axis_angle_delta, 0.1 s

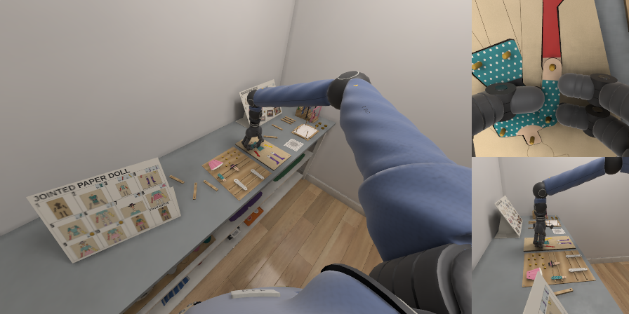R 927 -323 7, 0 -1 -100, -13 99 -1, 11, tips 0 -17 159, 15 16 160, -15 16 160. Base. Camera 139 -25 722, 70 -16 -69, -22 -97 0

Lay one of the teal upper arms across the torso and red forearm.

position: 0.0 -0.1 0.0; gripper: 0.0; thumb: 0.0 0.3 -0.1; index: 0.0 -0.2 0.0; middle: 0.0 -0.2 -0.1
